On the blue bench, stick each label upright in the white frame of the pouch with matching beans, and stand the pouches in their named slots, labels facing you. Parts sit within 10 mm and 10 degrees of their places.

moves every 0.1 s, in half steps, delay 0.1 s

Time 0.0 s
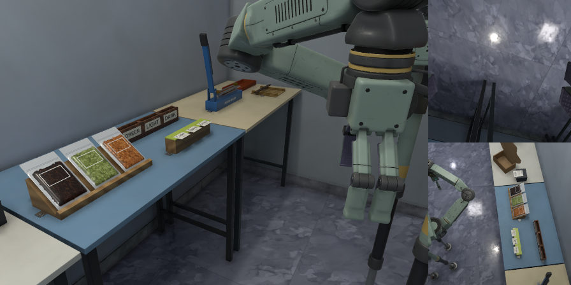C523 R544550337500600500478500402120e514514418

hold
B500503497
B500511489
B500520480
B500527474
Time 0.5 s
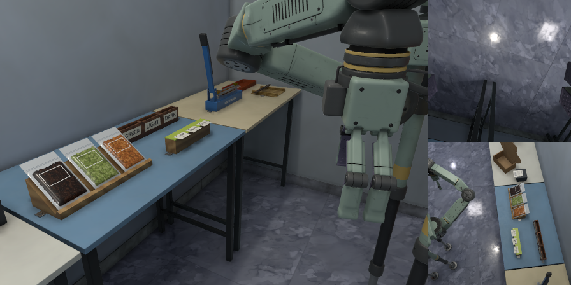C523 R542550336500600500476500403120e514514418

B500529473
B500525476
B500517483
hold
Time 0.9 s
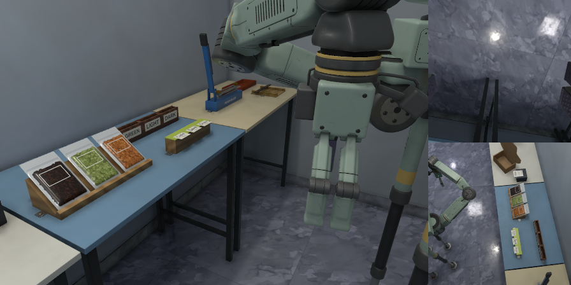C523 R532550333500600500469500405120e511514418

hold
R499500503499500498460 B500500500
R490504513497504493460
R478510525492508486460
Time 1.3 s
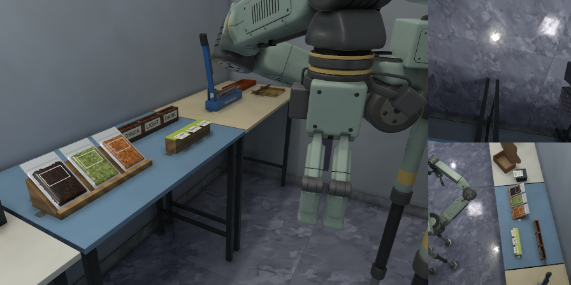C523 R531550334502600499467500406116e511515419

R464514548483514475460e493538590
R452514566475520467460e501548630
R444514582467526462460e510582652
R443510591459528461460e525608650
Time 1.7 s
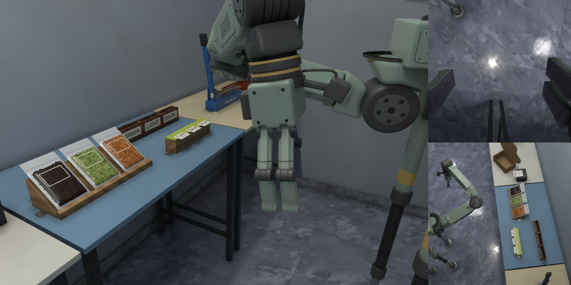C523 R523553346520597484456494410087e510522436

R447506594457528464460e543620643
R449502595454530468460
R455498595450530474460
R460496595449530478460
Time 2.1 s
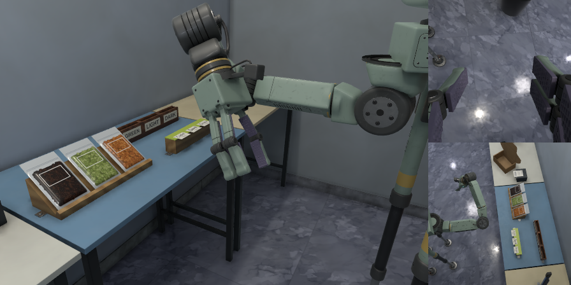C523 R511554369535573441432477431059e523556474

R468496594449530482465
R470496593448532485500
R475496591447534488500
R479496585449532491500
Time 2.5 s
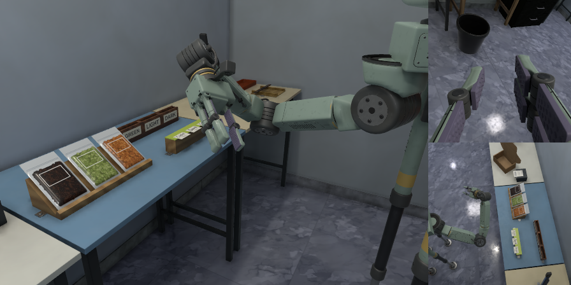C523 R505553387526544414416465458028e541578486

R480494582448532494500e611620479
R484494576446532497500e603612456
R487494571446532497500e594608441
R486494569446532497500e582600426
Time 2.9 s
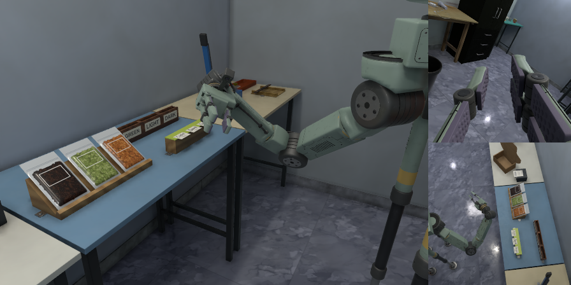C523 R500551407499498400409459501024e570610479

R485490567445532499500
R485486563444532502500
R482484560446530501500
R478480561445530499500
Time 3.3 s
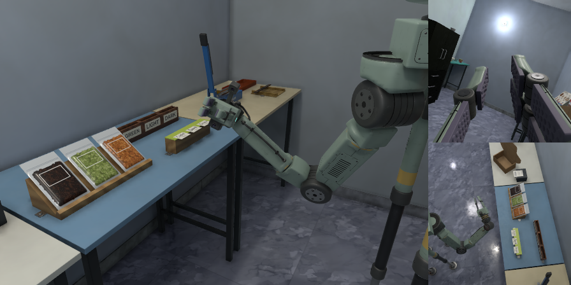C523 R497548421475458413414468540024e583628457

R475476565445530499500
R473474570445530499500
R472472582442528496500
R469474587441526494500
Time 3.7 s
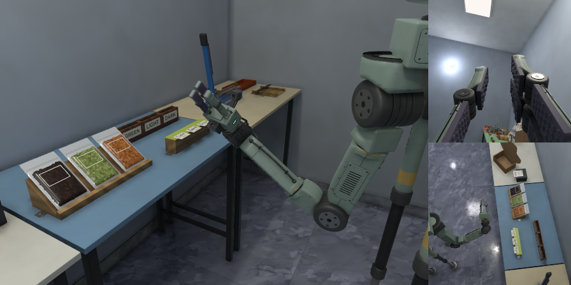C523 R491543437458428445426492567024e586634437

R464478600441526490500
R464484609443524487500
R463490618442522486500
R463500622443520483500
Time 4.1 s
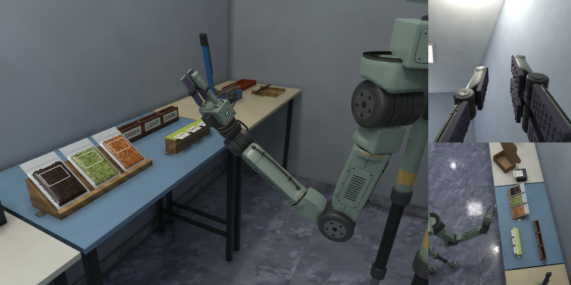C523 R484539458447417483438525575024e587635432

R462510627443518478500
R464520626443516474500
R468530620447512472500
R472536618449510472500
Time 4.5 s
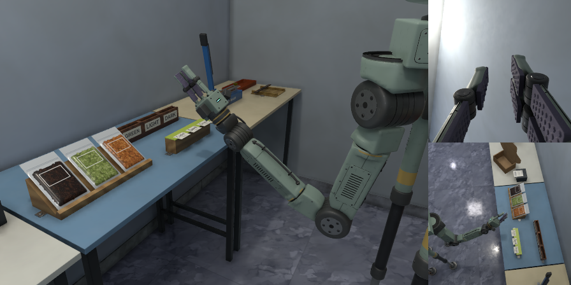C523 R477542485434429524455563563024e585635435

R480544611450508469500e504486561
R485552602451504466500
R490560595452502464500
R501566591453502461500
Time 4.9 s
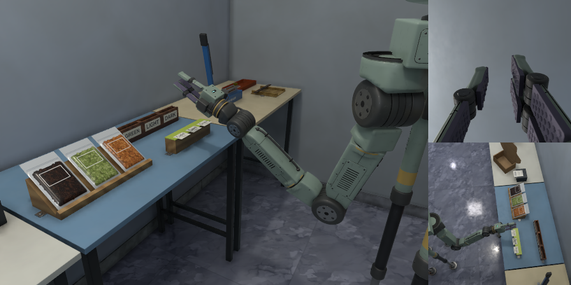C523 R473553509422459548475590536024e586632447

R516570580454500459500
R530572570455498456500
R546572557459496454500
R561572546460496452500
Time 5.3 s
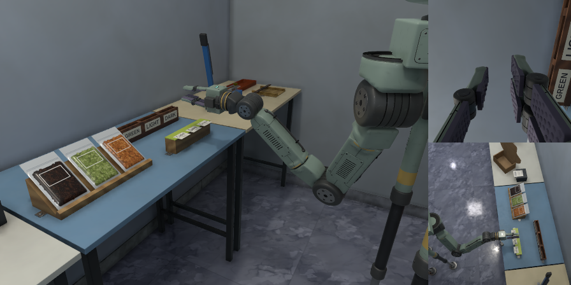C523 R479571527416508554509600500024e593624466

R572564532463498453500
R577554522469498457500
R571542513474496465500
R562532508479498472500
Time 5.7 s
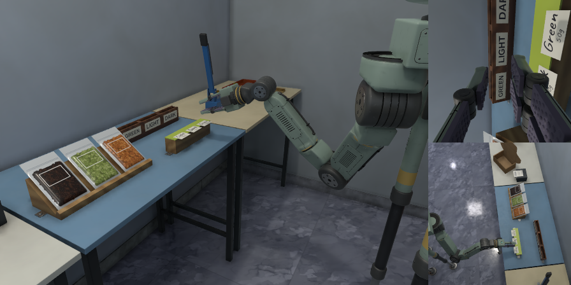C523 R493582532422542547537591479024e599619474

R545520505487500479500
R529512501493500488500
R513506501
R503502501498500496500
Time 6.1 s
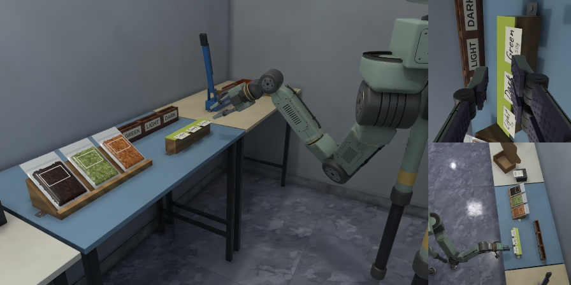C523 R502586533428555542548583472024e603616478

hold
hold
R498506505
R495514509501500502500
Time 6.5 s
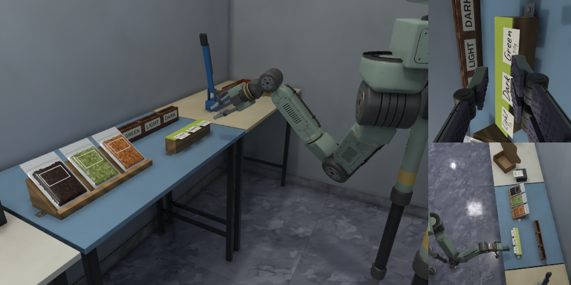C523 R502586533429556542549583472024e603615478

R491526515
R491534519501500502500
R492530517
R494520511501500502500
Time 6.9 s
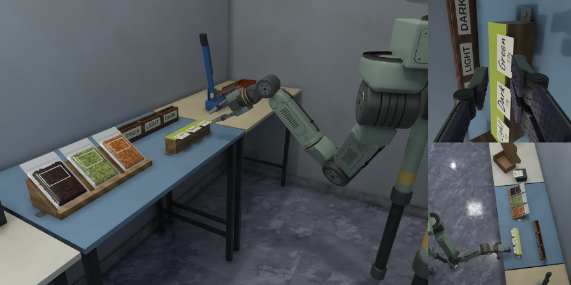C523 R500593537428555542548584472024e603618475

R496510506
hold
hold
R498502501501500502500
R494508502502500504500e504504494
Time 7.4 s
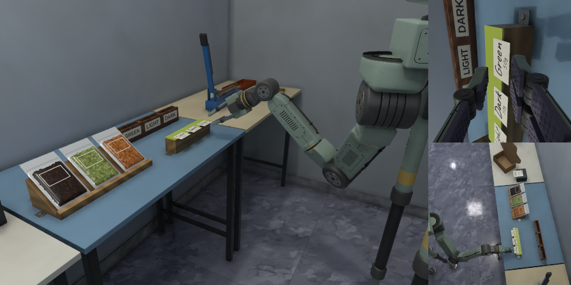C523 R499594537427555542547584473024e603618474

R489514505502502506500
R484518509504502505500
R482520510504500505500
R482518510
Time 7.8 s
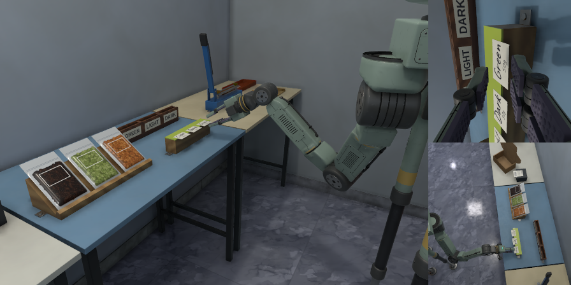C523 R497597539426551544544586474024e602620472

R486514508
R488508507
hold
R498500501
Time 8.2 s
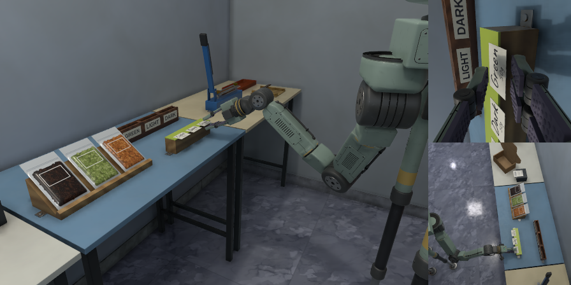C523 R494600540425550544543587475024e601620472

R500500500500500500476
hold
hold
hold
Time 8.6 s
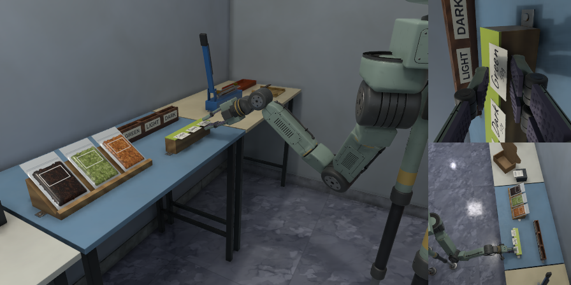C523 R493600541425550544543587475020e601620472

hold
hold
hold
hold
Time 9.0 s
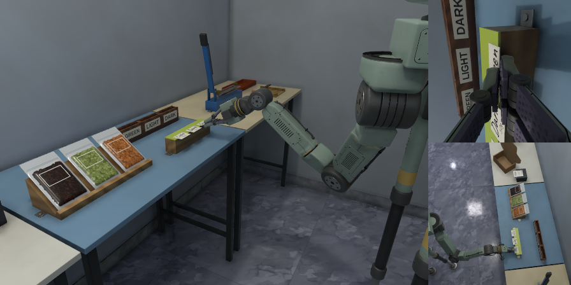C523 R493600541425550544543587475000e601620472

hold
hold
hold
R500496500
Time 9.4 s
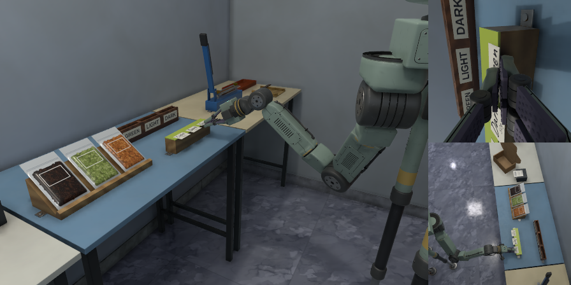C523 R493600541425550544543586475000e601620472

R500494500
R500490500499500498500
R500484500
R500480500500500500500
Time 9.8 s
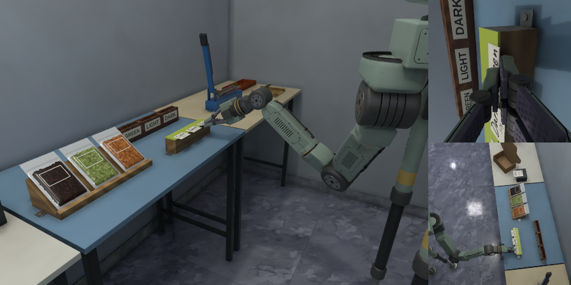C523 R493600541427553543545585473000e601619474

R500478500501500502500
hold
hold
R502478499503502507500
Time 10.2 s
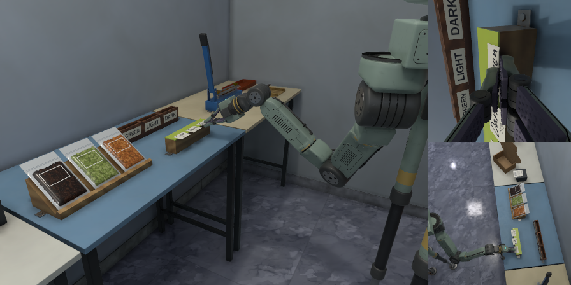C523 R493600541428555542548583472000e601618476

R502480499499504509500
R502480499496506510500
R502482499495508513500
R499508498489508509500
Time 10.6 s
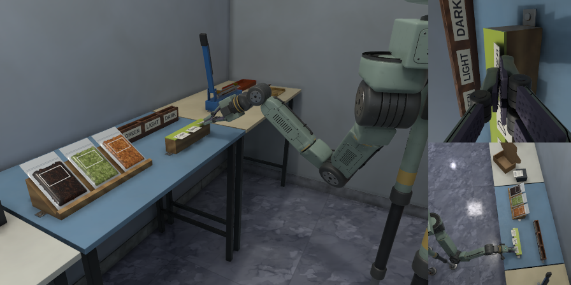C523 R493597541427553543543585470000e600618475

R498510501489508509500
R500506500492508506500
R500504500493506505500
R500502500
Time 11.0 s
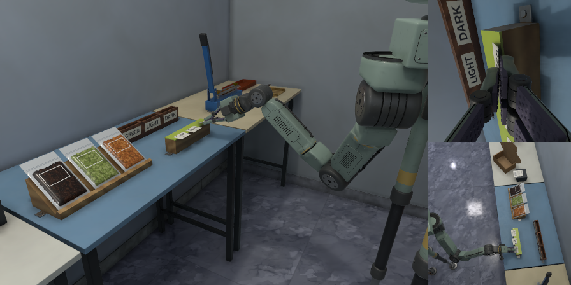C523 R493598541426551544536585461000e599620473

hold
hold
R497490497501498497500
R494478492503496492500
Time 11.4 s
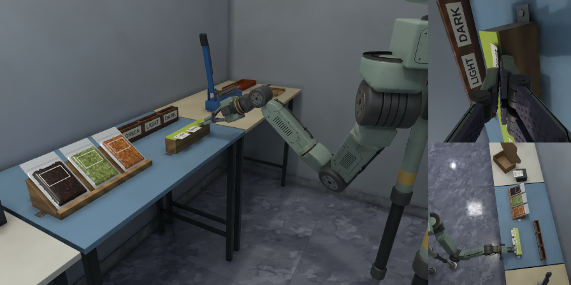C523 R493598541426551544534585459000e599620472

R489460485507492486500
R482446479508488483500
R471448467509490485500
R459458454506492489500
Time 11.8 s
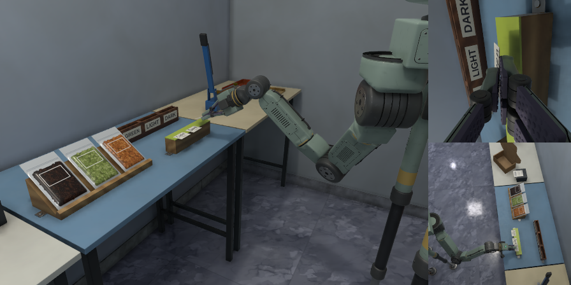C523 R491590538428555542544583466000e598614480

R448476439503496492500e464470528
R439488428500498494500
R435494423
R435496423499500498500
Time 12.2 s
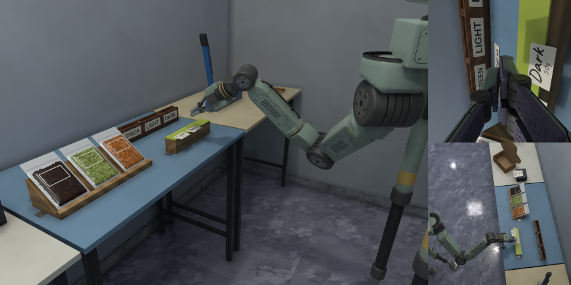C523 R478584523431560541551580469000e586606487

R434496421498500496500
R434496421
R433496420499498498500
R434496421497498497500
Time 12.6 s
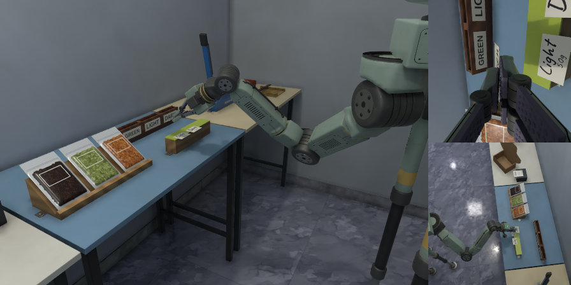C523 R463583505432562540553579469000e572602487

R434496421e433470496
R433496420499500498500
R434496421499500498500
R433496420497500497500
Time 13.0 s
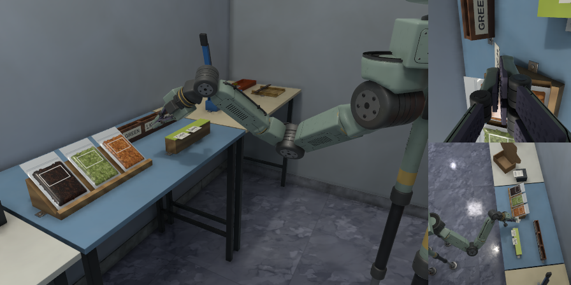C523 R451582490433563539555577468000e561598486

R434496421
R435496423499500498500
R433496420498500496500
R434496421
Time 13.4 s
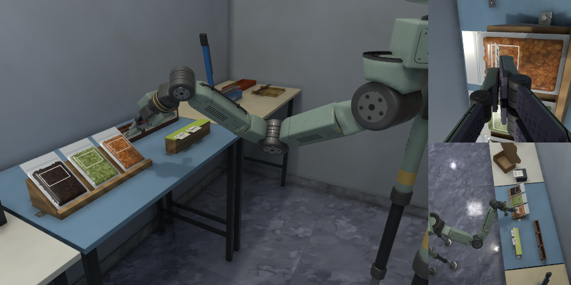C523 R436582473435565539556576466000e545591480

R439500428499498498500
R443504437497498499500e450470465
R452510453497500499500
R461516464
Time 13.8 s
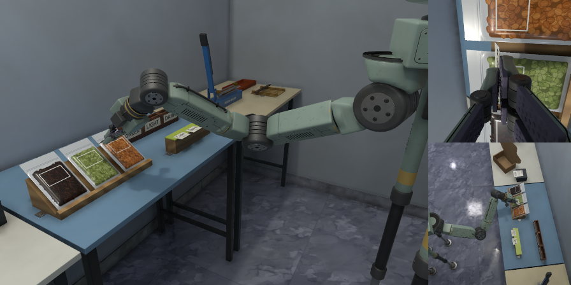C523 R422582457437567538558574466000e531584471

R473516477
R483510485
R492504497
hold
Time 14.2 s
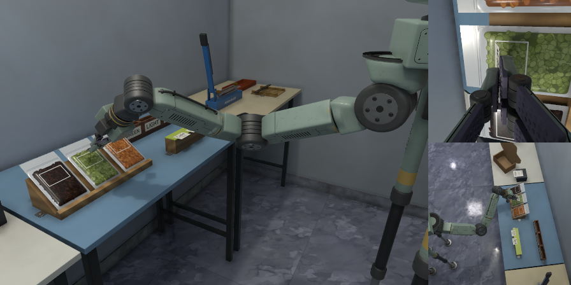C523 R416585451437568538558573465000e526582466

R500500500
hold
hold
R496504502
R491506504
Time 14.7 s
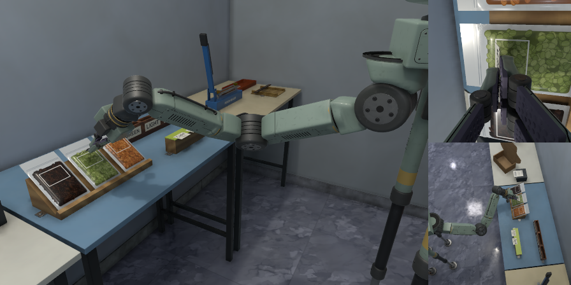C523 R415585451437568537558573465000e526582466

R483512505499498498500
R480516509498498496500
R487520505493500490500
R496522502490500482500
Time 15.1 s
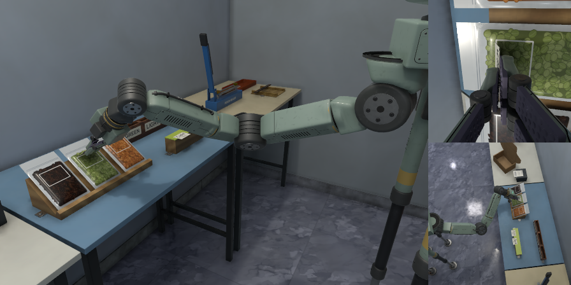C523 R412588452440571535562570464000e525581464

R500526500489500479500
R502528499486500478500
R500524500488500481500
R498518501493500490500
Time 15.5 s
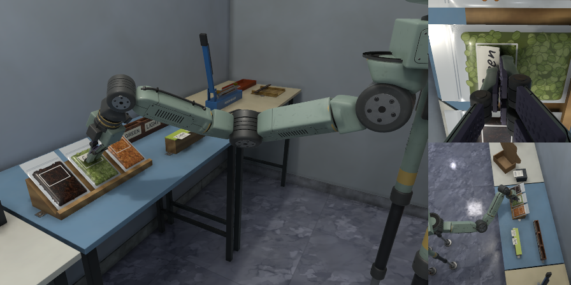C523 R412594452452583528571556458000e521577461

R496514502498500494500
R496510502
hold
hold
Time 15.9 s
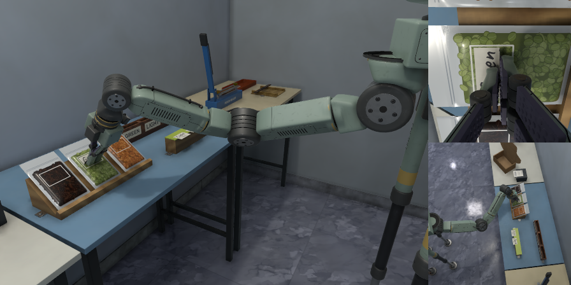C523 R411595453453584527573554457000e520576461

R496508502500500500510
hold
R498510501499500498526
R498508501498500496500
R500510500498500494500
